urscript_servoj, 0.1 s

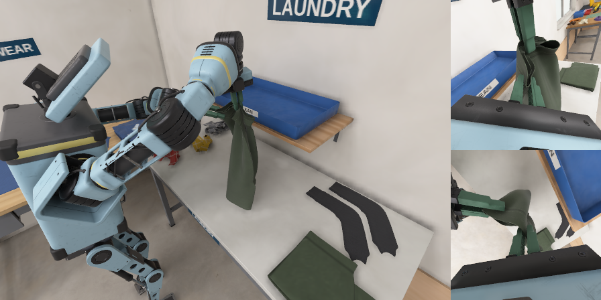R joints 138 34 -105 63 -68 102 -44, 537 -293 521, 15 1 -99, 94 -30 14, 7. L joints 92 -6 -65 88 29 -60 15, 509 -231 477, 68 -68 -27, -70 -50 -51, 11. Torso joints 511. Base. Camera 80 -851 860, 46 66 -59, 80 -60 -6
servoj([2.4011, 0.5855, -1.8381, 1.1002, -1.1947, 1.7873, -0.7649]) # right
rq_move(239) # right
servoj([1.6073, -0.1058, -1.1313, 1.5275, 0.5057, -1.0455, 0.2683]) # left
rq_move(229) # left
set_torso([0.511])
set_base([0.000, 0.000, 0.0000])

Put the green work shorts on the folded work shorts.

servoj([2.4018, 0.5847, -1.8377, 1.0987, -1.1940, 1.7887, -0.7634]) # right
rq_move(243) # right
servoj([1.6061, -0.1038, -1.1313, 1.5324, 0.5051, -1.0479, 0.2698]) # left
rq_move(243) # left
